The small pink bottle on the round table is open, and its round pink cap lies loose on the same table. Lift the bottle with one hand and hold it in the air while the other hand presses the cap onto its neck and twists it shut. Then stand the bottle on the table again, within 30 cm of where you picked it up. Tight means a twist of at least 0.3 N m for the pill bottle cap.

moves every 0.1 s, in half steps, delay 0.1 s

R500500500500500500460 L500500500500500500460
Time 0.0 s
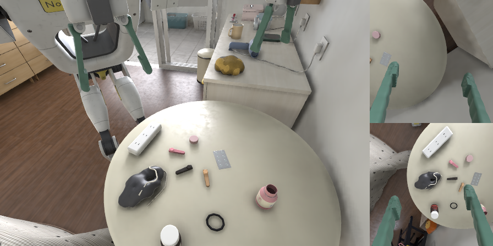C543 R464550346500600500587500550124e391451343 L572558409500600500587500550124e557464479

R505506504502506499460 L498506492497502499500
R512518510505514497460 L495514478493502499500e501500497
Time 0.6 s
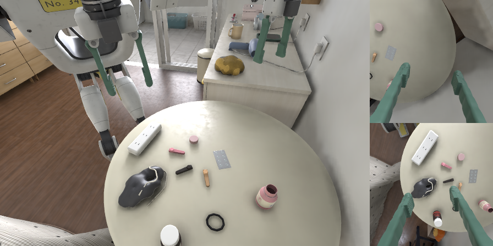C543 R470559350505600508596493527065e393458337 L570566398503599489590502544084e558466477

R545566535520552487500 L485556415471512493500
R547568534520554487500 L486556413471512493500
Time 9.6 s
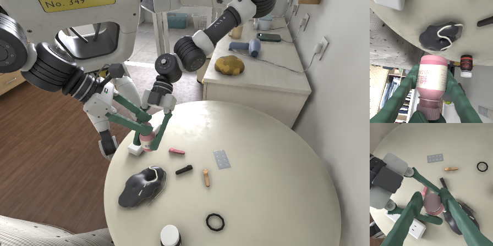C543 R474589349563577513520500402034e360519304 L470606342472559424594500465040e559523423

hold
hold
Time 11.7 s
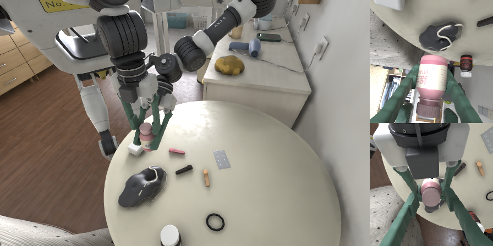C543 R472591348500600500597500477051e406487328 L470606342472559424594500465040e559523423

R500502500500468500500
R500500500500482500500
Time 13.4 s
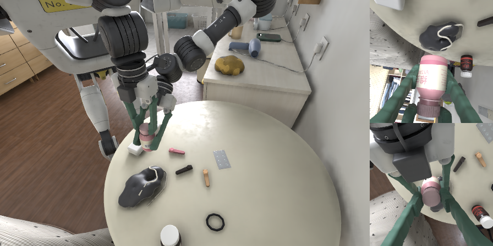C543 R472592348499600500586501449033e407489328 L470606342472559424594500465040e559522423

R500500500500598500500
R500500500500598500500e499518494
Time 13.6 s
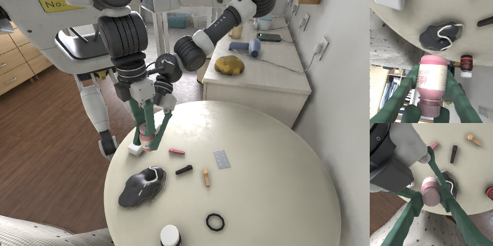C543 R472592348500600500561500421033e407492326 L470606342472559424594500465040e559522423

R500500500500596500500
R500500500500594500500
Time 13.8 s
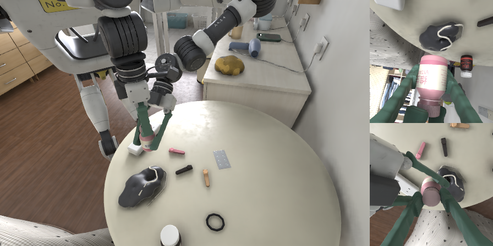C543 R472592348500600500537500407033e407495326 L470606342472559424594500465040e559522423

R500500500500592500500
R500500500500588500500e501504502
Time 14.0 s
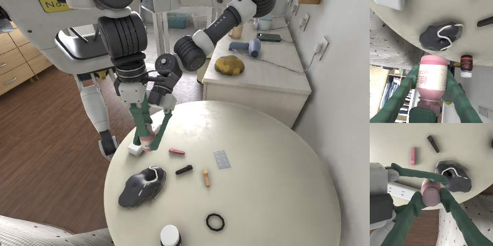C543 R472592348500600500492500400033e407497325 L470606342472559424594500465040e559522423

R500500500500586500500e501488506
R501500502500590500500
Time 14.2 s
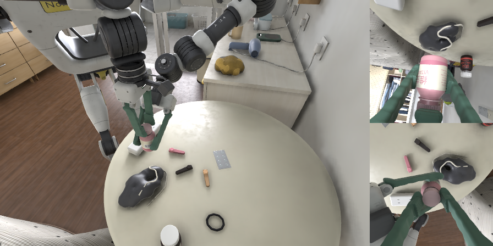C543 R472592348500600500459500409033e407498325 L470606342472559424594500465040e559523423

R501500502500592500500e502506499
R502500499500590500500e503492505
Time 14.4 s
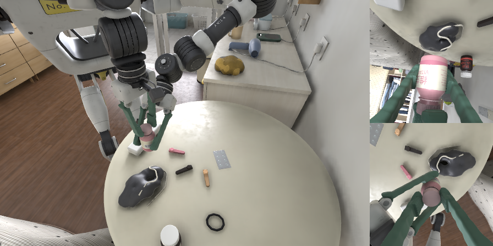C543 R472592348500600500438500421033e407498325 L470606342472559424594500465040e559523423

R500502500500586500500
R501502502500584500500e501510497
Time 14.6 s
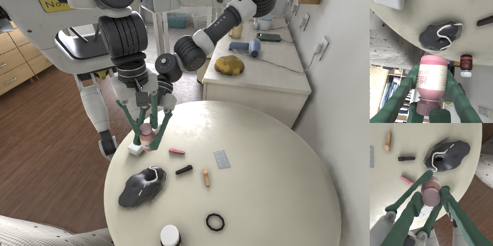C543 R472592348499600500411499455033e407497325 L470605342472559424594500465040e559522423

R500500500500584500500e499494498
R500500500500584500500
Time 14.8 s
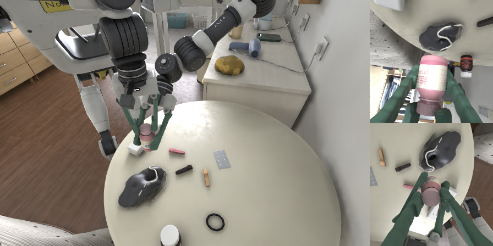C543 R472592348499600500403499478033e407498325 L470606342472559424594500465040e559523423

R500500500499584498500
R500502500499584498500e496500497
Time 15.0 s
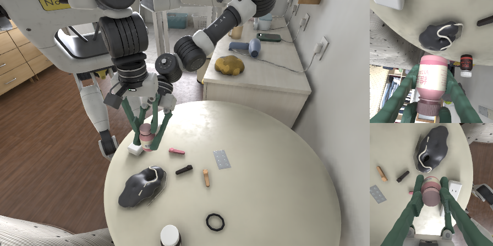C543 R472592348499600500402499518033e407497325 L470605342472559424594500465040e559522423

R502500499500582500500e499488498
R500498500500582500500
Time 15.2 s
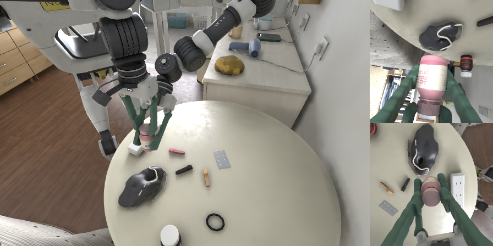C543 R472592348499600500409499541033e407498325 L470606342472559424594500465040e559523423

R500498500499584498500e496502497
R500502500499584498500e496494497
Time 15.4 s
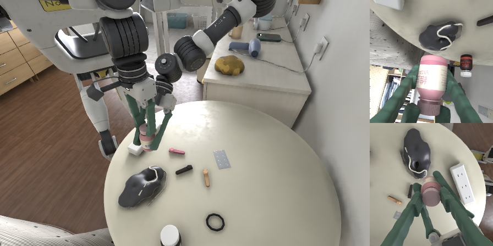C543 R472592348499600500431499573033e407498325 L470605342472559424594500465040e559522423

R502500499499580498500e498490501
R501500502499574498500e499478507
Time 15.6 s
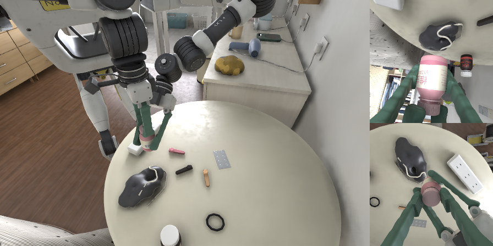C543 R472592348499600500451500587033e407498325 L470605342472559424594500465040e559523423

R500500500499564498500e499464512
R500500500500554500500e500462513
